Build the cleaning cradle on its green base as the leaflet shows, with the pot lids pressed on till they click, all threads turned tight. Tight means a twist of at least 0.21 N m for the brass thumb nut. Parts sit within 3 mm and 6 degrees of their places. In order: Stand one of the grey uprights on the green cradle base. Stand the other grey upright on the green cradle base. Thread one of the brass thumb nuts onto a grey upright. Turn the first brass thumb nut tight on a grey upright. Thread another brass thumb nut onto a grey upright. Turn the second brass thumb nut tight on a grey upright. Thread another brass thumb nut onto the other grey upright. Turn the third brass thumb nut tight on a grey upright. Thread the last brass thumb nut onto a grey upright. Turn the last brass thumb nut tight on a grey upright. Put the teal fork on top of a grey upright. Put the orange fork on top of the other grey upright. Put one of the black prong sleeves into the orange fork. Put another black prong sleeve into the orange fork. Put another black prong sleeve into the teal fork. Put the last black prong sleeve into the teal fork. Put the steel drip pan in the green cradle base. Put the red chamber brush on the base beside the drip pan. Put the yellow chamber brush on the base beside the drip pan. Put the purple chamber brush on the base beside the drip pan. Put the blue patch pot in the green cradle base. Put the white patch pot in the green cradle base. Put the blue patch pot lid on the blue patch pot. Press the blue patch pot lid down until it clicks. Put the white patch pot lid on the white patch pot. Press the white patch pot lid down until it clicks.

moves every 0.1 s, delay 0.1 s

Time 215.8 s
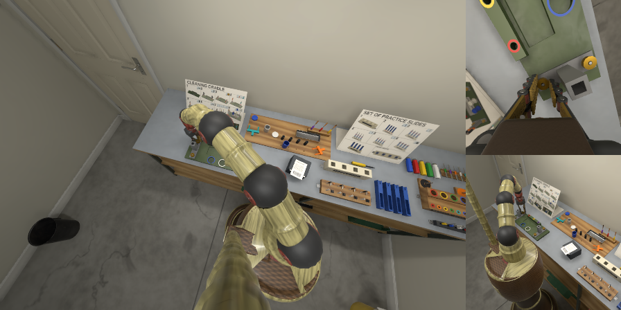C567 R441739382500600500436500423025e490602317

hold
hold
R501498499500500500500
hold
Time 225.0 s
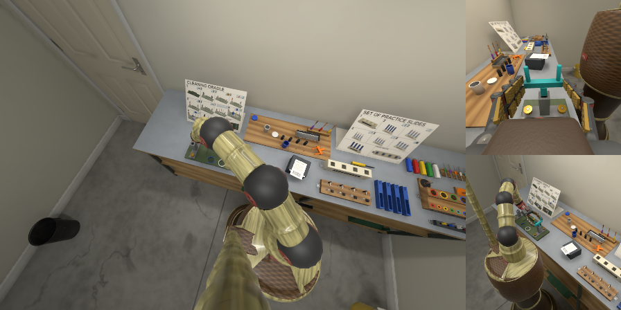C567 R515714348592531475474500404089e489608316

hold
hold
R501506499
R501514498
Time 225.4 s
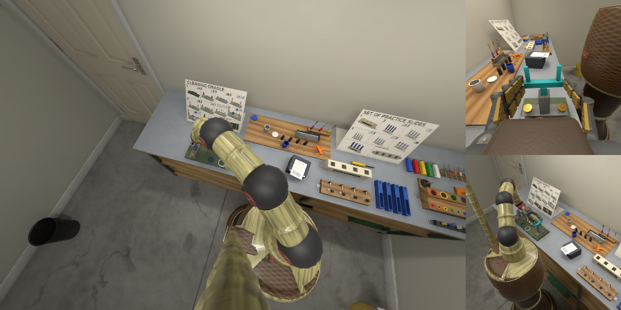C567 R515715348592532475474500403089e489609316

R501516498
R501512499
R501506499
hold
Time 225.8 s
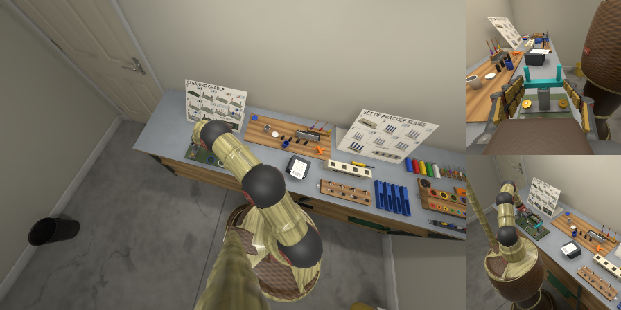C567 R515721348592531475474500403089e489613317

hold
R501499498500500500515
hold
hold
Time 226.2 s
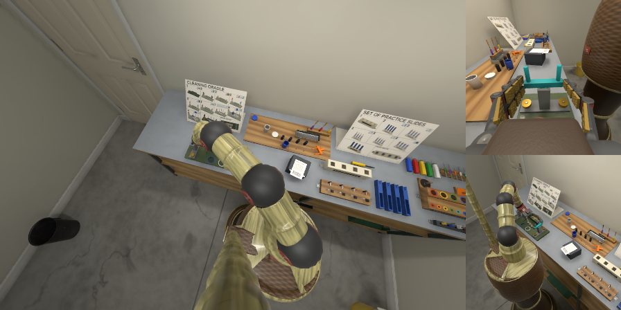C567 R515722348592531475474500403089e488614317

hold
hold
hold
hold
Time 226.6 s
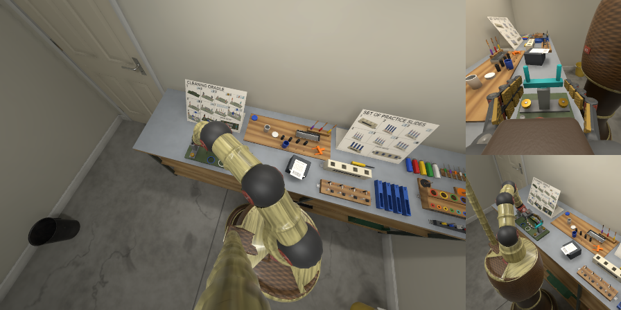C567 R515722348592531475474500403100e488614317

hold
R502489499
R503471499501500501500
R511459501501500504500
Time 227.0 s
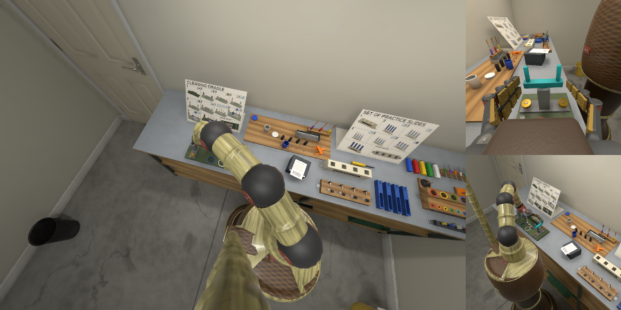C567 R515720348592531475474500403104e489610316

R524458502502500507500
R538468503503499510473
R547480505503498512500
R552491506503498514500
